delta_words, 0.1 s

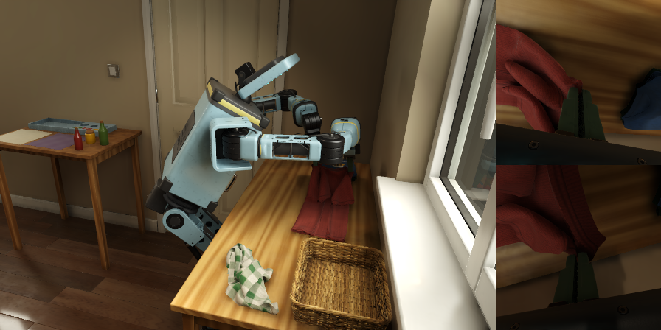R 477 588 1485, 20 98 9, 24 -14 96, 2. L 329 585 1532, 21 97 9, 26 -14 95, 3. Base. Camera 1508, 1 37 93, 100 -3 0

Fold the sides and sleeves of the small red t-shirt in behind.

R right 0 tipaway 0 close 2 L right 0 tipaway 0 close 3 B500500500
